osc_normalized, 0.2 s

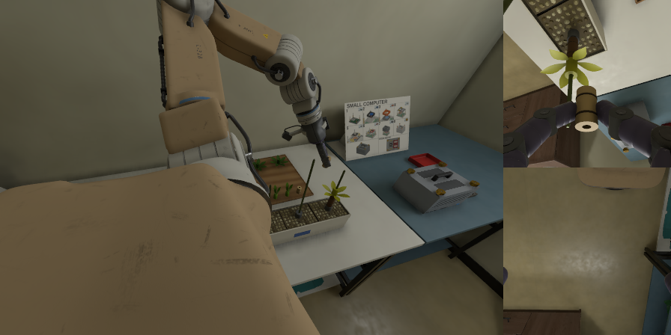R 366 -182 307, 0 0 -100, 0 100 0, 126, tips 0 -74 146, 0 74 147. L 353 451 280, 46 -18 -87, 37 93 0, 11, tips 0 14 146, 0 -14 146. Base. Head 77 40. Camera 38 84 616, 17 74 -65, 97 -23 0

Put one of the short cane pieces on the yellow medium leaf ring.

[-0.003, -0.001, 0.000, 0.000, 0.000, 0.000, -1.00, 0.000, 0.000, 0.000, 0.000, 0.000, 0.000, 0.098, -0.124, 0.099, 0.005, 0.001, -0.110, 1.00, 0.000, 0.000, 0.000, 0.000, 0.000, 0.000, 0.000, 0.000, 0.000, 0.000, 0.000]
